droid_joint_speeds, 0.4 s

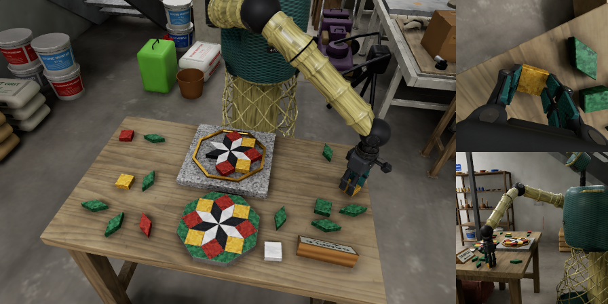R joints 112 -7 43 76 132 54 24, 785 195 33, -1 -1 -100, 57 -82 1, 49. Torso joints 635. Base. Camera 1458 -282 852, -72 5 -69, 6 100 1

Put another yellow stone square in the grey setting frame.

[0.14, 0.13, 0.04, 0.21, -0.03, 0.00, -0.02, 0.65, 0.000, 0.000, 0.000, 0.000]
